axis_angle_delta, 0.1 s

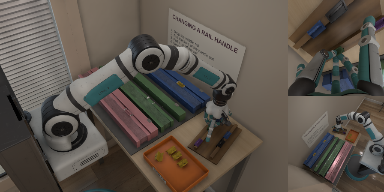R 674 -176 0, -2 5 -100, -23 97 5, 1, tips 0 -8 147, 100 -32 140, 7 7 147, -5 6 149, -105 -34 136. Base. Camera -36 -654 942, 41 60 -68, 81 -58 -3

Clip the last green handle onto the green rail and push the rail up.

position: 0.0 0.1 2.5; rotation: -0.98 -0.07 0.21 0.1; gripper: 0.0; thumb: 0.0 1.4 -0.8; index: 0.0 0.0 -0.1; middle: -0.9 -1.0 -0.8; ring: 0.9 -1.3 -0.9; little: 0.6 0.2 0.4
base: 0.0 0.0 0.0
